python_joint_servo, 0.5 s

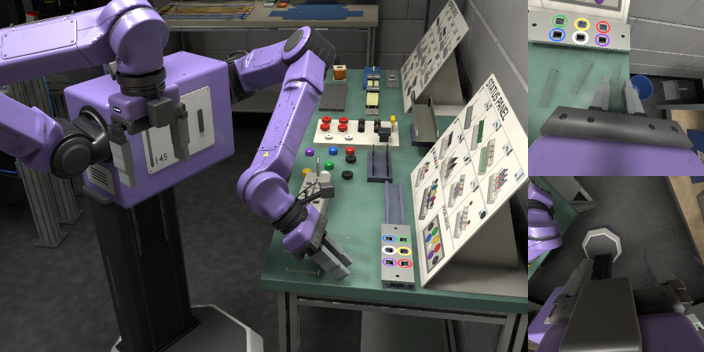R joints 170 48 43 106 1 -124 83, 390 -251 281, 0 0 -100, 0 -100 0, 94. L joints 118 -3 54 89 -77 -87 -35, 575 -4 20, 64 30 -70, 43 -90 0, 24. Torso joints 656. Camera 1029 -677 672, -60 63 -49, 74 67 -4
right.servo_j([2.960, 0.837, 0.744, 1.851, 0.017, -2.157, 1.457])
right.gripper.move(0.094)
left.servo_j([2.063, -0.061, 0.941, 1.554, -1.348, -1.516, -0.617])
left.gripper.move(0.024)
torso.move(0.656)

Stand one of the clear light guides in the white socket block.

left.servo_j([2.072, -0.057, 0.945, 1.559, -1.341, -1.519, -0.619])
left.gripper.move(0.000)
